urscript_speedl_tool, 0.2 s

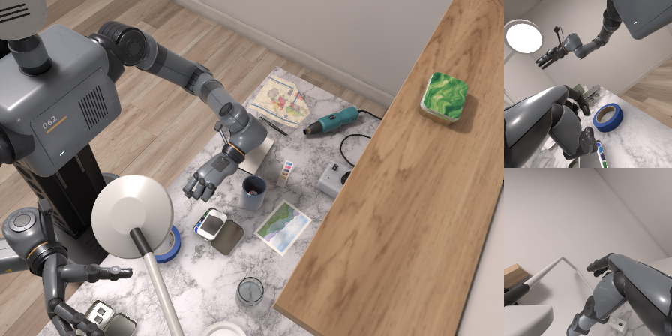R -165 682 164, 98 9 -19, -15 -29 -95, 96, tips 17 -13 122, 29 106 124, 6 107 125, -18 107 121. L -58 952 513, -32 88 -34, 54 47 71, 10, tips 17 -28 108, 26 -65 109, 6 -44 75, -13 -40 67. Camera 1062, 8 84 54, 100 -9 0

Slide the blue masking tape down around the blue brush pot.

speedl(in_tool([0.000, 0.000, 0.000, 0.00, 0.00, 0.00]), a=5) # right
rq_move(0) # right
set_thumb([0.000, 0.000, 0.000]) # right
set_index([0.000, 0.000, 0.000]) # right
set_middle([0.000, 0.000, 0.000]) # right
set_ring([0.000, 0.000, 0.000]) # right
speedl(in_tool([0.021, -0.116, 0.104, -0.19, -0.64, 1.12]), a=5) # left
rq_move(228) # left
set_thumb([0.000, 0.000, 0.000]) # left
set_index([0.000, 0.000, 0.000]) # left
set_middle([0.000, 0.000, 0.000]) # left
set_ring([0.000, 0.000, 0.000]) # left
